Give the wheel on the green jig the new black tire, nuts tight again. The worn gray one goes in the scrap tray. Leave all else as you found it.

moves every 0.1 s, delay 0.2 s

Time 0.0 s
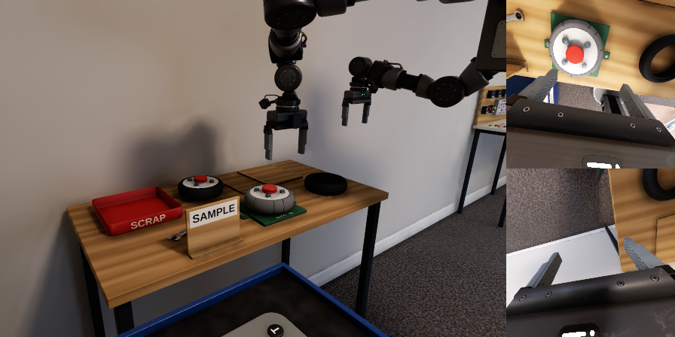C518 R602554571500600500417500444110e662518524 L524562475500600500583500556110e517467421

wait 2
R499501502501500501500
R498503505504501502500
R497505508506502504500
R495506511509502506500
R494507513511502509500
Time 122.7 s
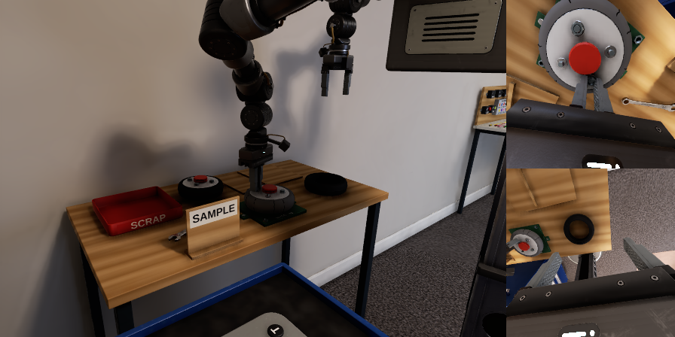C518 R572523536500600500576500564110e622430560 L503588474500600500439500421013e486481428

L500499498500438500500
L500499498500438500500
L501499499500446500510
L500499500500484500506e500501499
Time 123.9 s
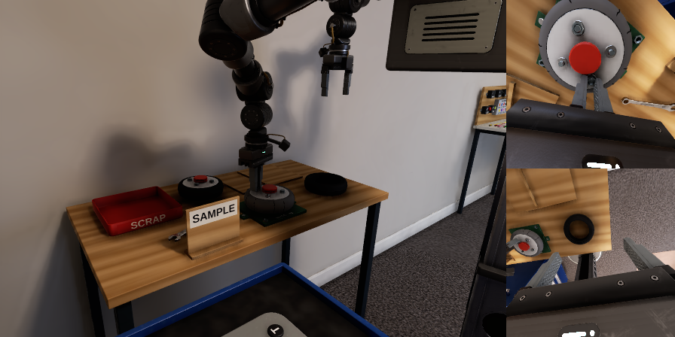C518 R572523536500600500576500564110e622430560 L503587474500600500439500421013e486481428

L500500498500438500500
L500500498500438500500
L500500498500442500500e499513491
L500500499500462500500
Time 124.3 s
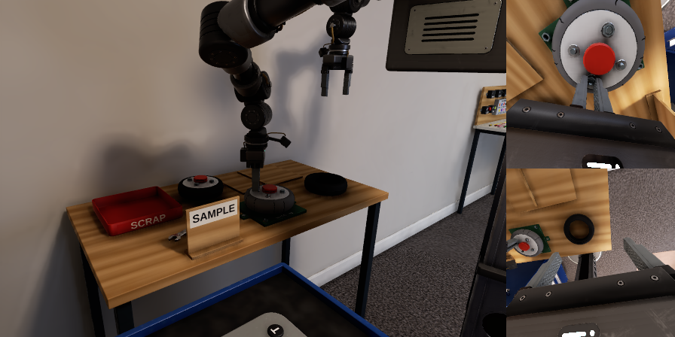C518 R572523536500600500576500564110e622430560 L503587474500600500502500400013e486485426

L500500500500482500500
hold
L500500500
hold
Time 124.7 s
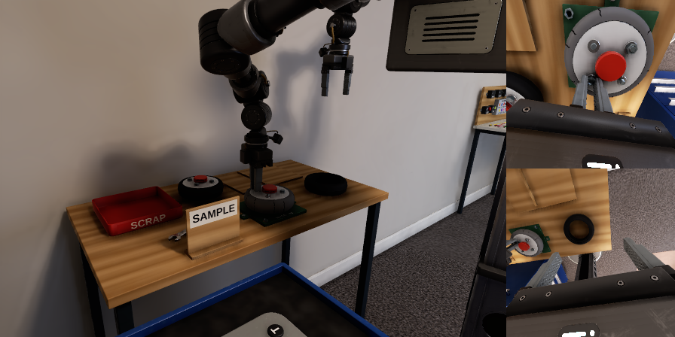C518 R572523536500600500576500564110e622430560 L503587474500600500546500411013e486489423

L500500500500513500506
L500500501500534500500
L500500501500553500500
L500499501500560500500
L500499501500562500500
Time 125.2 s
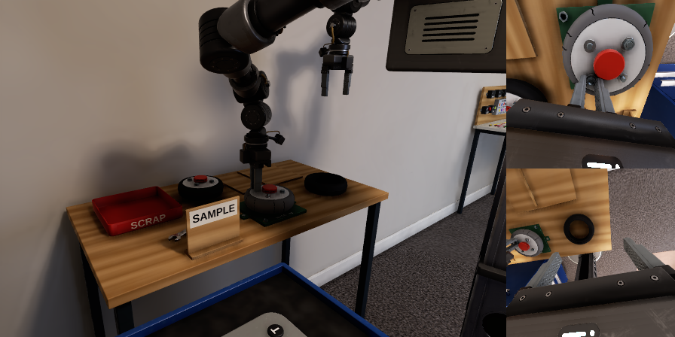C518 R572523536500600500576500564110e622430560 L503587474500600500528500404019e486488424

L501499501501561500500e502481512
L501500500500537500491
L500500500500493500500
L500500499500456500500
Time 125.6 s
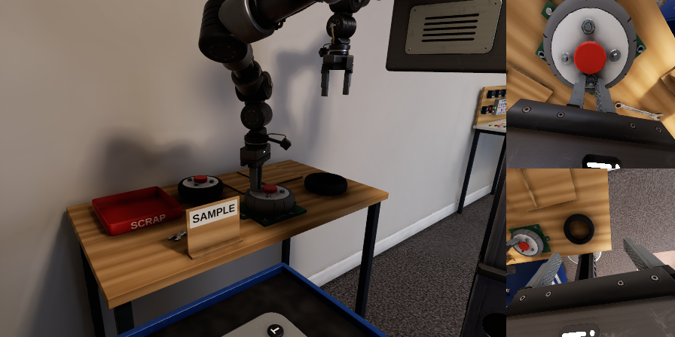C518 R572523536500600500576500564110e622430560 L503587474500600500450500414019e486482428

L499500499500440500500
L499500498500437500500
L500500498500439500500
L500500499500463500510
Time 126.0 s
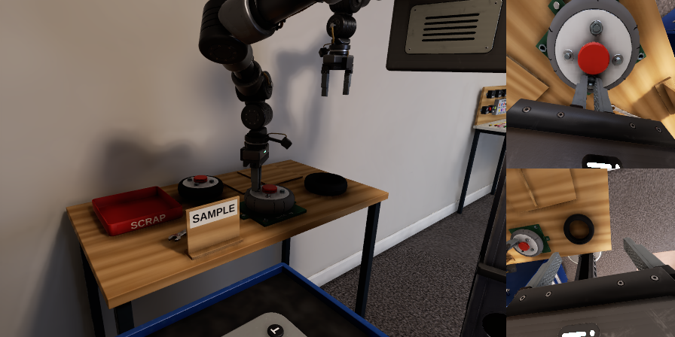C518 R572524536500600500576500564110e622430560 L503587474500600500482500402013e486484426

L500500500500507500506
L500500501500543500500e500486508
L501500501500559500500
L500499501500562500500
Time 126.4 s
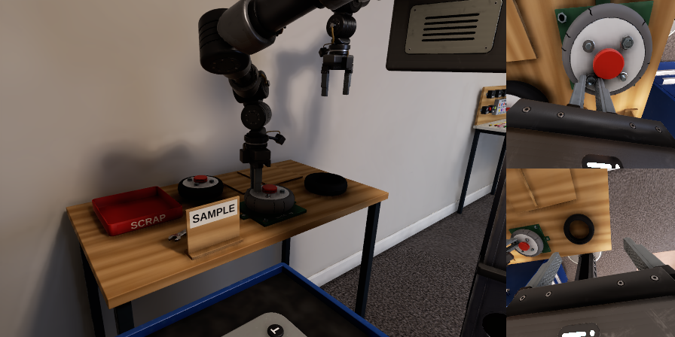C518 R572523536500600500576500564110e622430560 L503587474500600500528500404023e486489424

L501499501500562500500
L500499501500538500491
L500500500500494500500
L500500499500456500500e498510493
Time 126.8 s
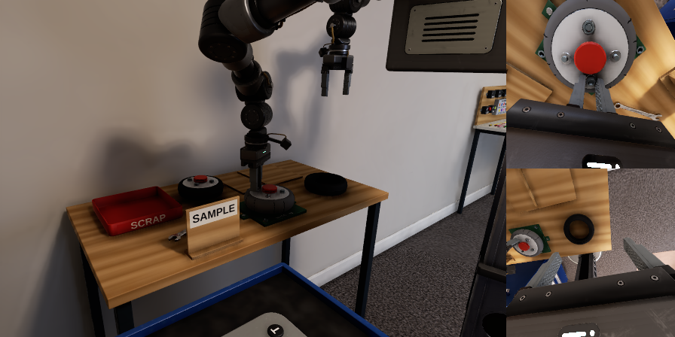C518 R572523536500600500576500564110e622430560 L503587474500600500460500408019e486482428

L499500498500440500500
L500500498500438500500
L500500498500437500500
L500500499500463500506
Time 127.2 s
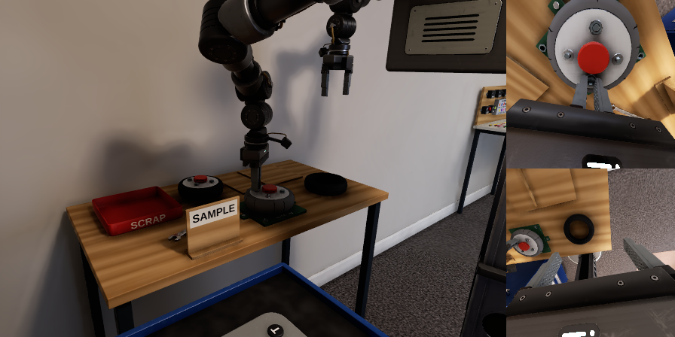C518 R572523536500600500576500564110e622430560 L503587474500600500471500404013e486484426

L500500500500507500500
L500500501500544500500e501486508
L501500502500560500500
L500500502500563500500
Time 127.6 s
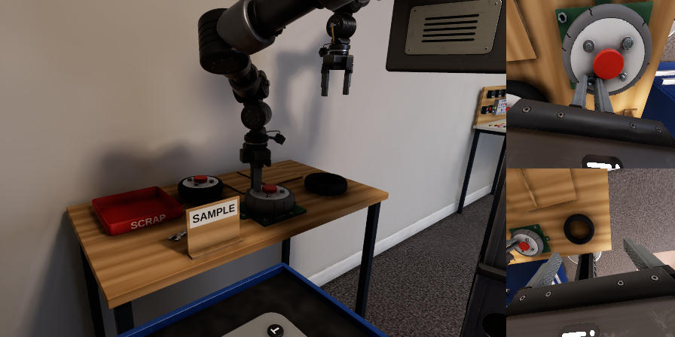C518 R572523536500600500576500564110e622430560 L503587474500600500534500406014e485489424

L501500501500562500500
L500499500500538500491
L500499499501494500500
L500500498500456500500e497510492
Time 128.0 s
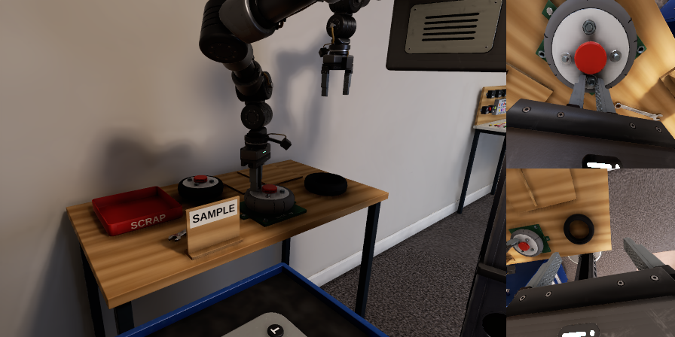C518 R572524536500600500576500564110e622430560 L503587474500600500450500413019e486482428

L499500498500440500500
L500500499500438500500
L500500499500439500500
L500500499500462500510
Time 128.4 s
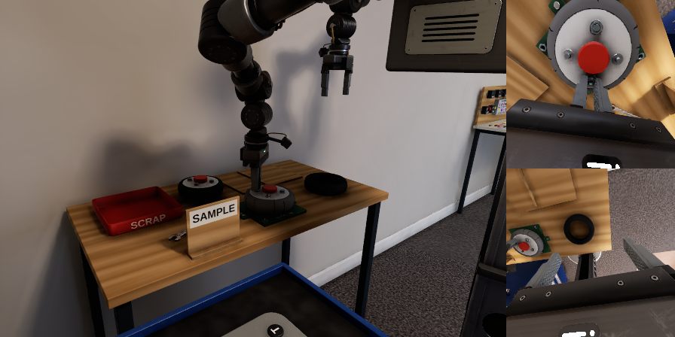C518 R572524536500600500576500564110e622430560 L503587474500600500472500404013e486484426

L500500500500506500506
L500500501500544500500e500486507
L500500501500560500500
L500500501500562500500
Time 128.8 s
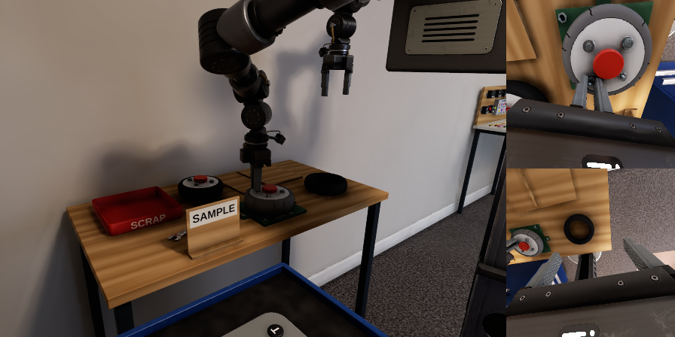C518 R572523536500600500576500564110e622430560 L503587474500600500528500404013e485489424

L501500501500562500500
L501500501500537500491
L500499500500494500500e500499500
L499499499500456500500
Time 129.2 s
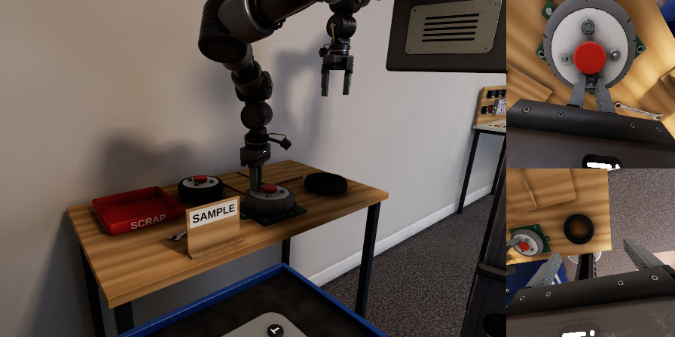C518 R572524536500600500576500564110e622430560 L503587474500600500450500413019e486482428

L499499498500440500500
L500499498500437500496
L500500498500438500505
L500500499500450500500
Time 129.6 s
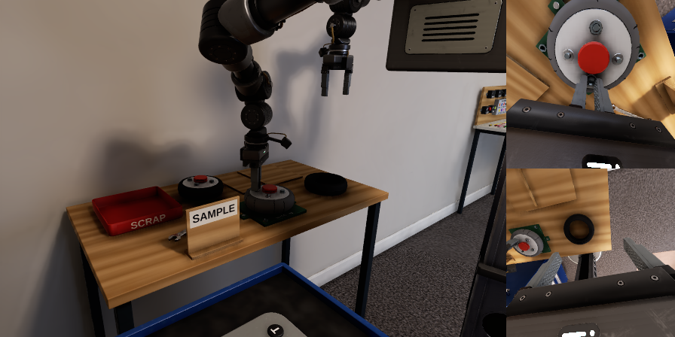C518 R572523536500600500576500564110e622430560 L503587474500600500481500402014e486484426

L500500499500473500500
hold
L500500500
L500500500500500500500
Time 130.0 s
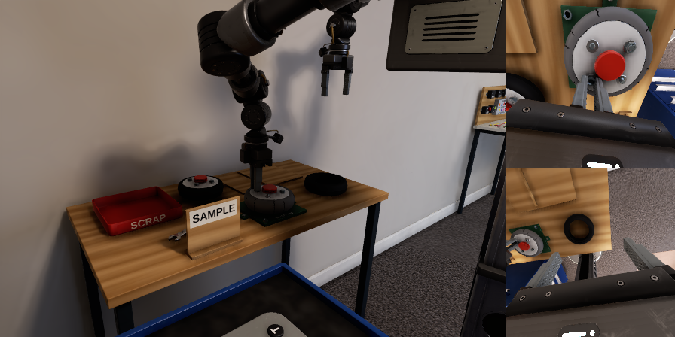C518 R572523536500600500576500564110e622430560 L503587473500600500545500411013e486490423

hold
hold
L500500500500523500510e499489505
L500500501500546500506
L500500501500561500500
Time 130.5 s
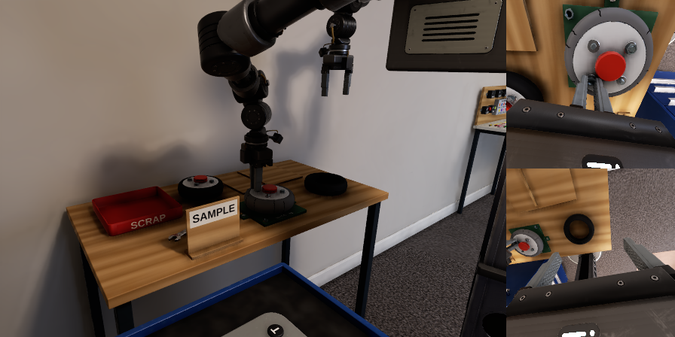C518 R572523536500600500576500564110e622430560 L503587474500600500544500410013e486490423

L500499502500561500500
L500499501500562500500
L501499501501554500491
L500500500501516500500
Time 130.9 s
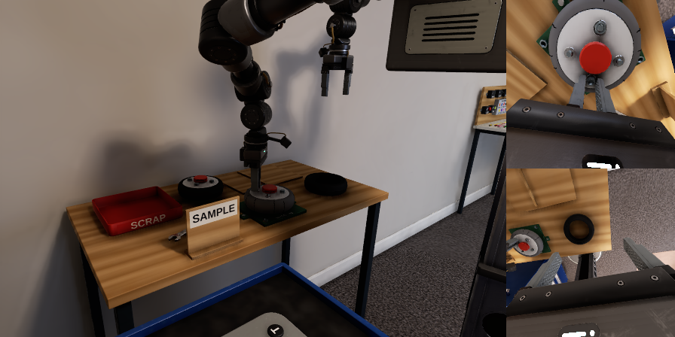C518 R572523536500600500576500564110e622430560 L503587474500600500469500405019e486484426

L500500499500473500500
L499500499500445500500e498513492
L500500498500438500500
L500500498500437500500
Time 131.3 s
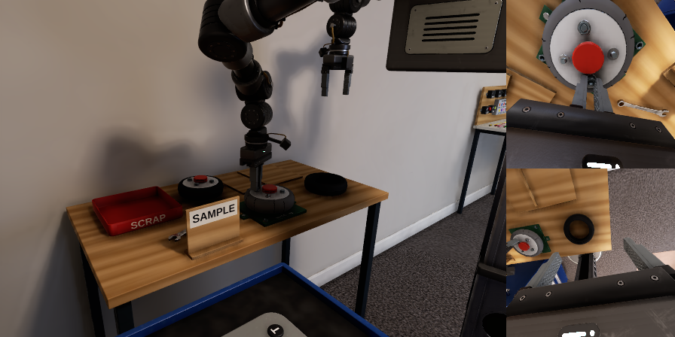C518 R572523536500600500576500564110e622430560 L503587474500600500461500408013e486482427

L500500498500446500510
L500500500500485500506
L500500501500528500500
L501500502500554500500e501483510
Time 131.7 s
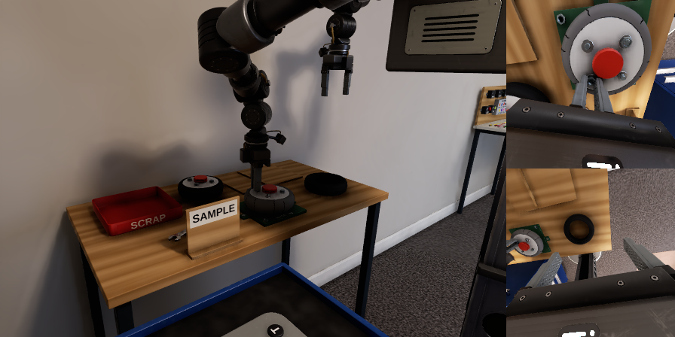C518 R572523536500600500576500564110e622430560 L503587473500600500536500407021e485488423

L500500501500562500500
L501499501500561500500
L501499500500555500491
L500499500500516500500
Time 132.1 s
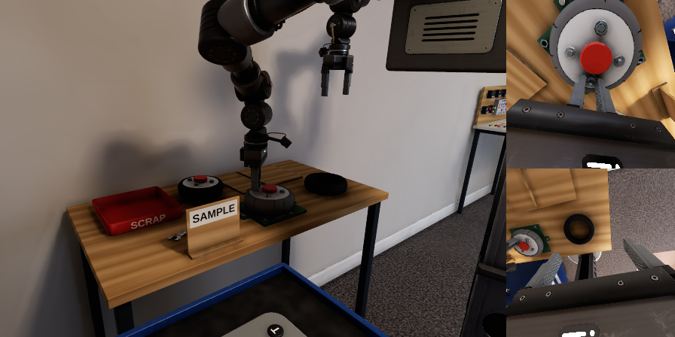C518 R572523536500600500576500564110e622430560 L503587474500600500479500402019e486484426

L499500499500473500500
L499500499500445500500
L499500498500439500500e498515490
L500500498500438500500
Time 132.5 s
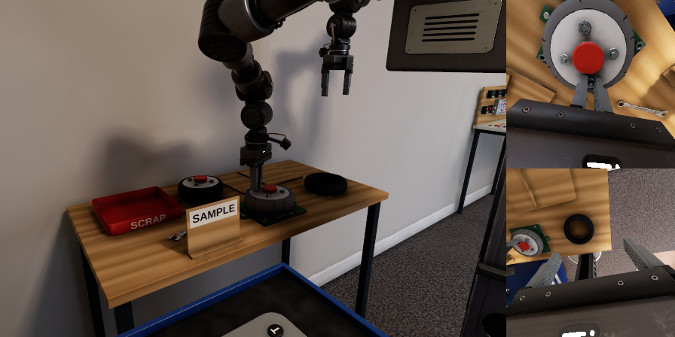C518 R572523536500600500576500564110e622430560 L503587474500600500462500408013e486482427

L500500499500445500510
L500500499500484500506
L500500500500527500500
L500500501500555500500
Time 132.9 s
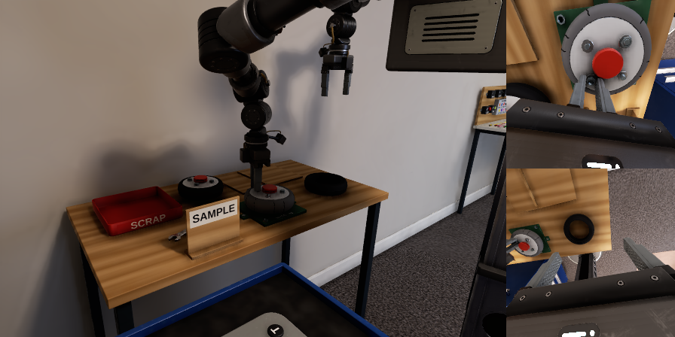C518 R572523536500600500576500564110e622430560 L503587474500600500536500407023e485488423

L501499502500562500500e502481513
L501499501500561500500
L501499501500555500491
L500500500500516500500
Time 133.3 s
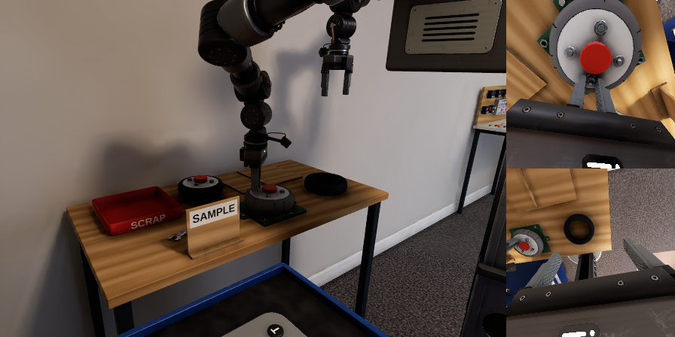C518 R572523536500600500576500564110e622430560 L503587474500600500469500405019e485485426

L499500499500473500500
L499500499500445500500
L500500498500438500500e498515490
L500500498500439500500
